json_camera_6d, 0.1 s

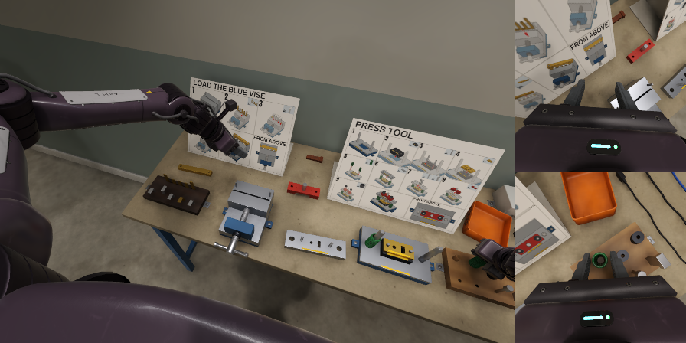R 651 248 681, 39 25 89, 66 60 -46, 37. L -61 -77 781, 47 28 84, 52 68 -52, 57. Base. Camera 1618, 0 -61 -80
{"right": {"position": [0.651, 0.248, 0.681], "rotation": [0.645, -0.761, -0.065, 0.659, 0.598, -0.456], "gripper": 0.037}, "left": {"position": [-0.061, -0.077, 0.781], "rotation": [0.714, -0.680, -0.170, 0.521, 0.677, -0.520], "gripper": 0.057}, "base": [0.000, 0.000, 0.000]}

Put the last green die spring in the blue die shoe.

{"right": {"position": [0.652, 0.248, 0.681], "rotation": [0.645, -0.762, -0.066, 0.659, 0.598, -0.456], "gripper": 0.000}, "left": {"position": [-0.061, -0.077, 0.781], "rotation": [0.713, -0.680, -0.170, 0.521, 0.676, -0.521], "gripper": 0.057}, "base": [0.000, 0.000, 0.000]}
